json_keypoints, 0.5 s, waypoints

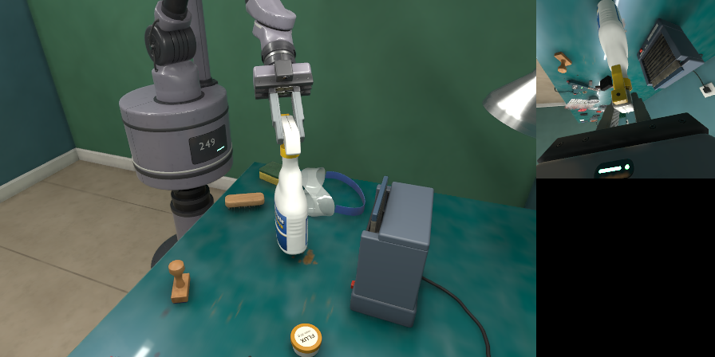R 616 -155 279, 58 -51 -64, 66 75 1, 27. Camera 1018 -638 556, -60 62 -51, 74 68 -4
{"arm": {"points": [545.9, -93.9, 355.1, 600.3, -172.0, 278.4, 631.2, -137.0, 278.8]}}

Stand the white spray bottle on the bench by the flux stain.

{"arm": {"points": [545.4, -92.6, 348.3, 607.1, -161.3, 271.0, 620.6, -146.1, 271.0]}}
